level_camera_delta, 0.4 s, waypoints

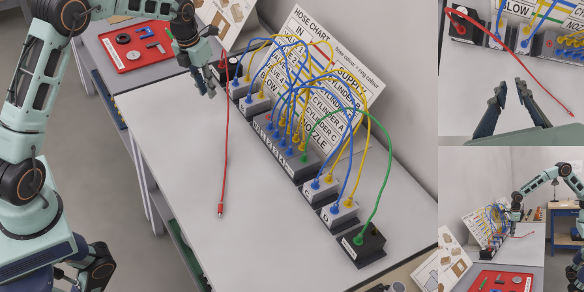R -34 999 1075, 25 97 -2, 76 -21 -61, 24. Base. Camera 1121, 0 76 65, 100 0 0

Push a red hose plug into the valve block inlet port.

R524515377460478526500 B500500500
